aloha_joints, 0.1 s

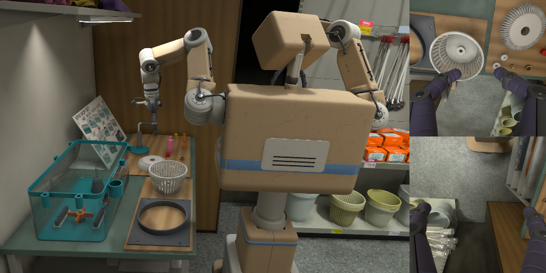R joints 155 -12 -144 65 -68 83 59, 390 -120 474, 0 0 -100, 0 100 0, 126, tips 0 -74 146, 0 74 147. L joints 130 -3 112 110 66 31 -5, 324 449 258, 0 -11 -99, 99 13 -1, 46, tips 0 31 146, 0 -31 147. Torso joints 523. Base. Camera -874 323 711, 93 -7 -37, -4 -100 7
[2.261, -0.061, 1.958, 1.912, 1.146, 0.546, -0.095, 0.36, 0.000, 0.031, 0.146, 0.000, -0.031, 0.147, 2.709, -0.205, -2.505, 1.137, -1.194, 1.449, 1.036, 1.00, 0.000, -0.074, 0.146, 0.000, 0.074, 0.147, 0.523, 0.000, 0.000, 0.000]

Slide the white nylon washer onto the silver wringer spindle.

[2.235, -0.140, 2.062, 1.856, 1.166, 0.519, 0.000, 0.36, 0.000, 0.031, 0.146, 0.000, -0.032, 0.147, 2.709, -0.205, -2.504, 1.137, -1.195, 1.449, 1.036, 1.00, 0.000, -0.074, 0.146, 0.000, 0.074, 0.147, 0.523, 0.000, 0.000, 0.000]
